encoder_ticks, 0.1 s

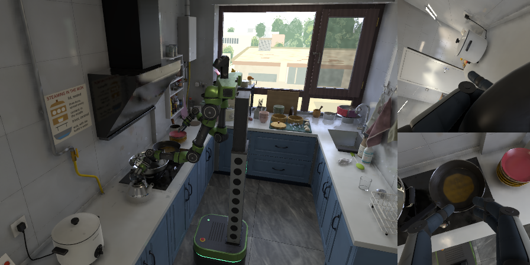R joints 29 -8 132 48 -97 80, 480 -322 487, 56 -13 -82, -24 -97 0, 34, tips 0 -26 145, 12 25 146, -12 25 147. L joints 2 13 77 -45 -70 99, 602 449 413, 14 99 -9, 35 -13 -93, 0, tips 0 16 147, 12 33 57, -12 33 56. Torso joints 768. Base. Camera -236 1931 1437, 21 -90 -38, -97 -23 0
2374,1955,3545,2594,945,2958,34,0,-26,145,12,25,146,-12,25,147,2073,2199,2927,1541,1256,3173,0,0,16,147,12,33,57,-12,33,56,768,0,0,2048

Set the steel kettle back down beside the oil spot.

2373,1955,3545,2594,945,2958,34,0,-27,145,12,25,147,-12,25,147,2057,2201,2879,1426,1277,3229,0,0,11,146,12,2,24,-12,-17,21,768,0,0,2048
